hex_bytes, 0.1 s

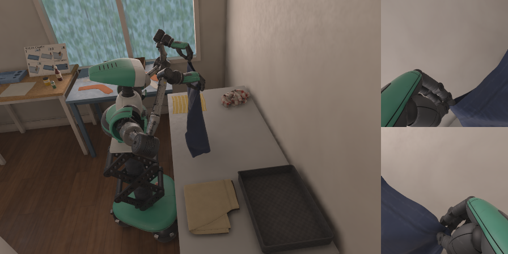R -4 660 1146, 35 91 21, 80 -41 44, 1, tips 17 44 122, 22 60 126, 4 60 125, -12 54 122, -27 55 109. L -52 645 1465, 39 92 -9, -89 40 22, 0, tips 15 -52 120, 26 -51 125, 4 -51 124, -12 -47 122, -28 -50 109. Base. Camera 1173, -4 62 78, 100 6 0

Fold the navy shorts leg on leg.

7E87F879C7E57F581DFFF80080080080080080080080080080080080080080080080F7EF7EF815805807FFF800800800800800800800800800800800800800800800800800800
